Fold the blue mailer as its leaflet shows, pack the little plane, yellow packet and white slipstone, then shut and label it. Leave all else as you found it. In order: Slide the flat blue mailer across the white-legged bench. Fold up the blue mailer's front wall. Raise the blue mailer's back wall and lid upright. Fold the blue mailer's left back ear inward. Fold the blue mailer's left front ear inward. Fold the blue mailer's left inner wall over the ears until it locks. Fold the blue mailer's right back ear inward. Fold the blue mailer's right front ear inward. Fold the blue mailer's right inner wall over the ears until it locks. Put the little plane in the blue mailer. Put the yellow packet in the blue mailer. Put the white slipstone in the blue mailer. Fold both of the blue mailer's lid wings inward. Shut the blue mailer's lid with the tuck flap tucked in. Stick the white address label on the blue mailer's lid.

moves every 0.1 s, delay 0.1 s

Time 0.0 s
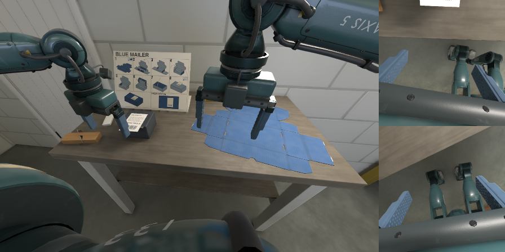C540 R521555307500600500596500471110e590515282 L440570325499600501595501470110e380515279 E517541

hold
R500498500 L500498500
R500491500e500491500 L500491500e500491500
R500483500e500483500 L500483500e500482500
R500477500e500477500 L500476500e500477500
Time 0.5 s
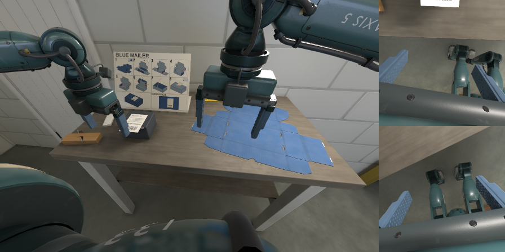C540 R521554307500600500596500471110e590516282 L440570325499600501595501470110e380516279 E517541

R500474500e499476500 L500473500e500476499
R500474500e499476500 L500475500e500477499
R500476500e500477500 L500477500e500478500
R500478500e500478500 L500479500e500478500
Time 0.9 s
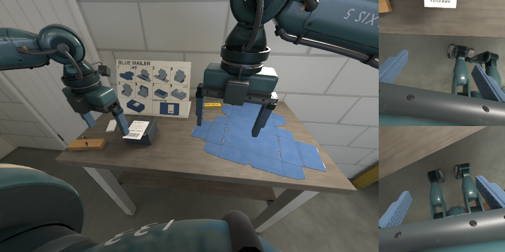C540 R521553307500600500596500471110e590515282 L440569325499600501595501470110e381516279 E517541

R500480500e500479500 L500479500e500479500
R500484500e501481500 L500483500e500481500
R500490500e501487501 L500490500e499486501
R500497500
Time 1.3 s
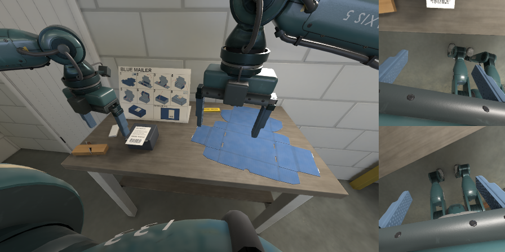C540 R521554307500600500596500471110e590515282 L440569325499600501595501470110e380516279 E517541

hold
hold
hold
hold
B500498501
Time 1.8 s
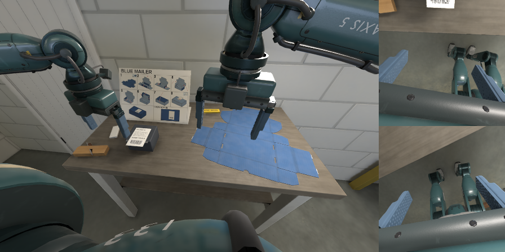C540 R521555307500600500596500471110e590515282 L440571325499600501595501470110e380515279 E517541

B499494504
B499488507
B498482511
B498477514
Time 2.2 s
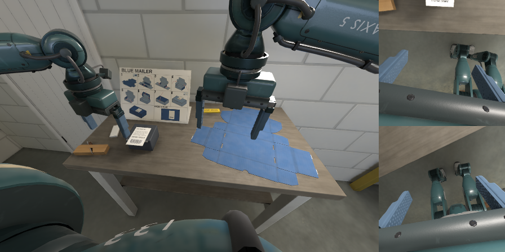C540 R521555307500600500596500471110e591515282 L440571325500600500595501470110e381515279 E517541

B498472517
B498468519
B497465522
B497464523
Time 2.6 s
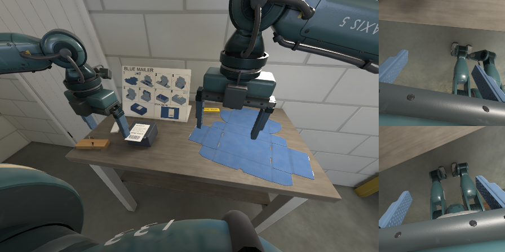C540 R521555307500600500596500471110e590515282 L440571325500600501595501470110e381515279 E517541

B497464523
B497464522
B497465521
B498468520
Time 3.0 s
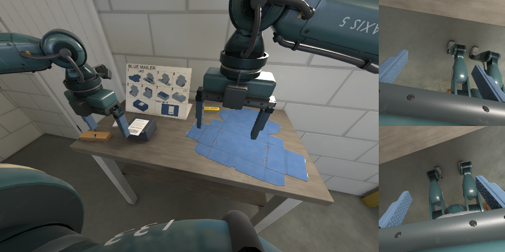C540 R521555307500600500596500471110e590515282 L440571325499600501595501470110e380515279 E517541

B498471518
B498475516
B498480512
B499486509
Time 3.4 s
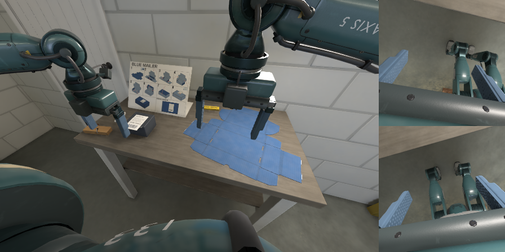C540 R521555307500600500596500471110e590515282 L440571325499600501595501470110e380515279 E517541

B499492505
hold
hold
hold
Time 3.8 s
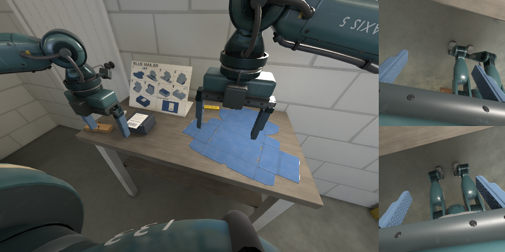C540 R521555307500600500596500471110e590515282 L440571325499600501595501470110e380515279 E517541

hold
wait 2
E499500
E486502
E462505
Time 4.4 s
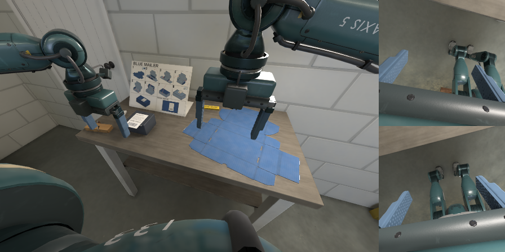C540 R521555307500600500596500471110e590515282 L440571325499600501595501470110e380515279 E517541

E439508
E431509
E447507
hold
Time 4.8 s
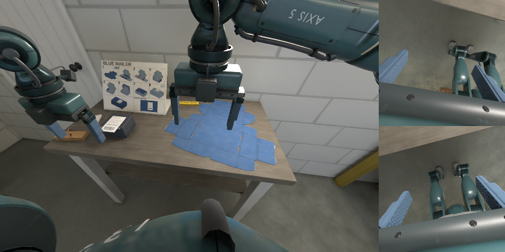C542 R505555310500600500600500491110e578515299 L422570311499600500599501490110e373515255 E506542

hold
hold
hold
hold
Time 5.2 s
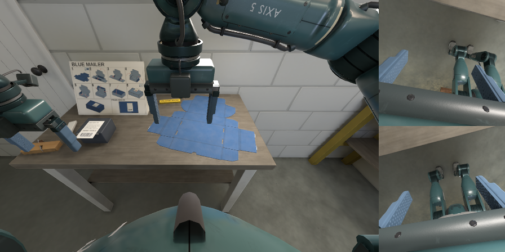C543 R496554310500600500600500501110e570514307 L414570303499600500600501500110e371514241 E500543

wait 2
L501500500500499499500
L504501502500497496500
L508502504501493492500
L513502506501489487500e497509497
L519500509501484482500e496511496
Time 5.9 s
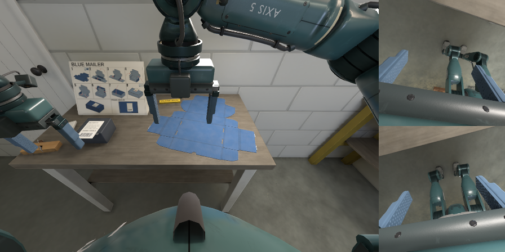C543 R496554310500600500600500501110e570514307 L416570304507600501599493507110e370516241 E500543

L523498514500480477500e495516497
L526495518499476472500e494522497
L528490523497471468500e493526496
L528483528495468463500e494529497
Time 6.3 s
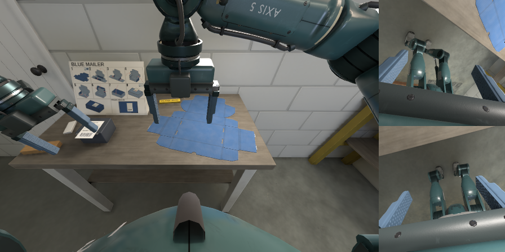C543 R496554310500600500600500501110e570514307 L426569310541591509583459537110e368522240 E500543

L525477535491465458500e495532499
L519470541487463453500e496537500
L510466548482461448500e498540503
L498463554478462445500e500543505
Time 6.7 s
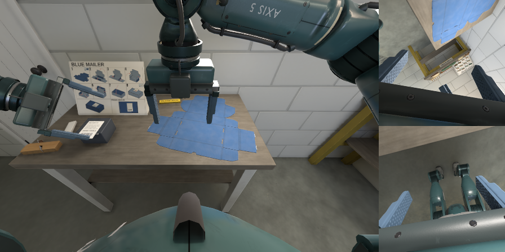C543 R496554310500600500600500501110e570514307 L436559326578554531516434574110e366535239 E500543

L484467559473464441500e503544509
L471474563468466436500e506544512
L459488565464468432500e509544514
L452505565461471430500e512543516
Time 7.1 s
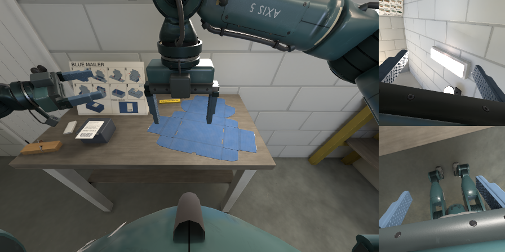C543 R496554310500600500600500501110e570514307 L427547351577500564436494577110e367553242 E500543

L451526563460474429500e516543519
L457546560459477428500
L469564555458479429500
L486577549458481431500
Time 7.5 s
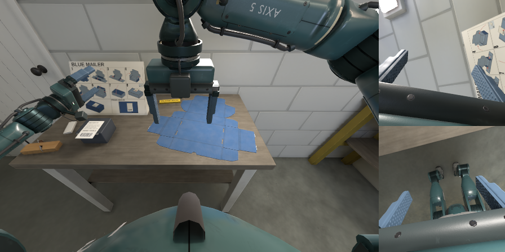C543 R496554310500600500600500501110e570514307 L408560376535486592464589527110e373571250 E500543

L506581542460483435500
L526578535461484441500e532522539
L543569529461485448500e533512544
L553551523464487458500e532502545
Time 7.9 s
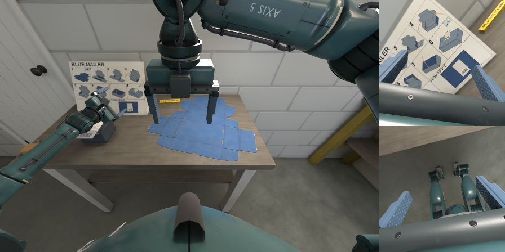C543 R496554310500600500600500501110e570514307 L416596395512527595560575471110e389584270 E500543

L558534517468489467500e530494544
L556520511472490474500e528488541
L552509506475491480500e527483537
L547502503478492486500e525480533
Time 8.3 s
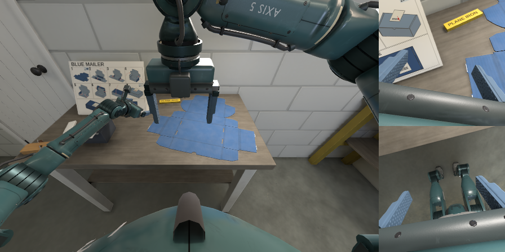C543 R496554310500600500600500501110e570514307 L436606400515556582586533461110e398581284 E500543

L543498500480493489500e524479530
L537496497482493492500e522479525
L531493495485493495500e520479521
L526492494487494497500e518480518
